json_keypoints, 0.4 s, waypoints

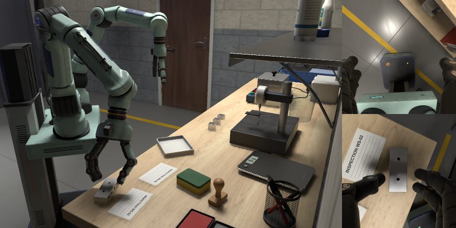R 231 -741 49, -21 -33 -92, -91 42 6, 55, tips 0 -38 176, 15 39 178, -15 39 178. L 531 -38 188, 0 0 -100, 0 -100 0, 152, tips 0 92 177, 15 -91 178, -15 -91 178. Camera 252 -1510 524, 21 91 -35, 97 -23 -1
{"right": {"points": [256.8, -700.5, 159.0, 265.4, -756.2, 46.6, 197.4, -725.0, 51.0], "thumb": [0.0, -38.3, 176.2], "index": [15.2, 39.1, 177.7], "middle": [-15.2, 39.1, 177.7]}, "left": {"points": [530.7, -38.2, 308.3, 530.7, -124.4, 188.3, 530.8, 47.9, 188.4], "thumb": [0.0, 92.1, 176.6], "index": [15.2, -90.6, 178.0], "middle": [-15.2, -90.6, 178.0]}}

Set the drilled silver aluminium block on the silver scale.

{"right": {"points": [256.5, -700.1, 134.9, 264.8, -755.7, 22.5, 197.3, -724.9, 26.9], "thumb": [0.0, -38.2, 176.2], "index": [15.2, 38.1, 177.8], "middle": [-15.2, 38.1, 177.8]}, "left": {"points": [530.7, -38.1, 308.4, 530.7, -124.2, 188.4, 530.7, 48.1, 188.4]}}
